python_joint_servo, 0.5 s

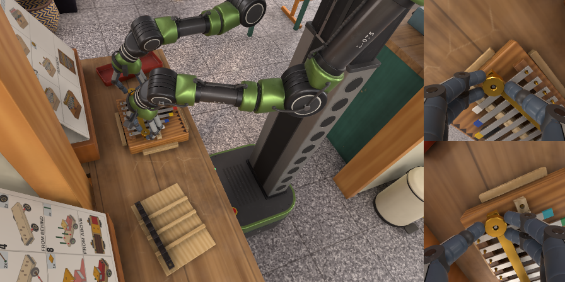R joints -9 2 91 -20 -58 -147, 537 -180 88, -1 1 -100, -95 31 1, 23, tips 0 -20 145, 12 20 147, -12 19 147. L joints -22 9 83 20 -56 148, 535 7 88, 0 0 -100, 67 -74 0, 23, tips 0 21 145, 12 -19 146, -12 -19 146. Torso joints 814. Base. Camera 618 556 808, -30 -51 -81, -92 36 12
right.servo_j([-0.157, 0.034, 1.589, -0.346, -1.013, -2.573])
right.gripper.move(0.023)
right.move_thumb(0.000, -0.020, 0.145)
right.move_index(0.012, 0.020, 0.147)
right.move_middle(-0.012, 0.019, 0.147)
left.servo_j([-0.379, 0.149, 1.448, 0.348, -0.980, 2.580])
left.gripper.move(0.023)
left.move_thumb(0.000, 0.021, 0.145)
left.move_index(0.012, -0.019, 0.146)
left.move_middle(-0.012, -0.019, 0.146)
torso.move(0.814)
base.move(0.000, 0.000, 0.000)

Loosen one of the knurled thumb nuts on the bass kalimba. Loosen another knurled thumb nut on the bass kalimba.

right.servo_j([-0.243, 0.191, 1.394, -0.696, -1.581, -1.579])
right.gripper.move(0.035)
right.move_thumb(0.000, -0.027, 0.146)
right.move_index(0.012, 0.026, 0.147)
right.move_middle(-0.012, 0.025, 0.147)
left.servo_j([-0.301, 0.315, 1.223, 0.698, -1.530, 1.566])
left.gripper.move(0.032)
left.move_thumb(0.000, 0.025, 0.145)
left.move_index(0.012, -0.025, 0.146)
left.move_middle(-0.012, -0.025, 0.146)
